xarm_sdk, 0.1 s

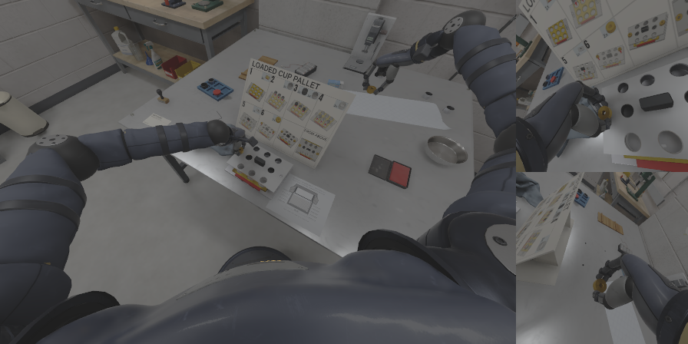R 601 -523 984, 0 0 -100, 90 43 0, 23, tips 15 27 124, 23 64 125, 6 66 125, -10 42 56, -22 41 51. L 564 -24 800, 0 1 -100, -89 45 1, 23, tips 15 -28 124, 24 -66 125, 7 -65 125, -10 -41 57, -22 -41 52. Base. Camera 116 -13 1357, 51 -10 -86, -19 -98 0
right.set_servo_cartesian([600.9, -522.9, 984.2, 179.9, 0.1, 115.8])
right.set_gripper_position(203)
right.move_thumb(14.9, 27.4, 124.3)
right.move_index(23.1, 64.4, 125.3)
right.move_middle(6.4, 66.2, 125.0)
right.move_ring(-9.8, 42.5, 56.0)
right.move_little(-21.9, 41.4, 51.1)
left.set_servo_cartesian([564.4, -24.1, 799.6, 179.6, 0.3, -116.9])
left.set_gripper_position(202)
left.move_thumb(15.5, -27.8, 124.1)
left.move_index(23.6, -66.1, 125.2)
left.move_middle(6.5, -65.2, 124.8)
left.move_ring(-9.9, -41.4, 56.8)
left.move_little(-21.7, -40.8, 51.7)
base.move(0.0, 0.0, 0.0)

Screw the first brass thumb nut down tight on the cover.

right.set_servo_cartesian([601.0, -523.1, 984.1, 179.9, 0.1, 115.8])
right.set_gripper_position(69)
right.move_thumb(15.6, 38.8, 122.1)
right.move_index(22.9, 59.2, 123.7)
right.move_middle(6.3, 60.8, 123.0)
right.move_ring(-9.9, 41.9, 56.2)
right.move_little(-21.2, 40.6, 52.0)
left.set_servo_cartesian([564.7, -24.6, 799.4, 179.8, -0.2, -137.4])
left.set_gripper_position(68)
left.move_thumb(14.5, -36.6, 122.2)
left.move_index(23.4, -62.7, 124.2)
left.move_middle(6.5, -61.8, 123.9)
left.move_ring(-10.0, -42.0, 55.9)
left.move_little(-21.3, -40.8, 52.0)
base.move(0.3, 0.0, 0.0)
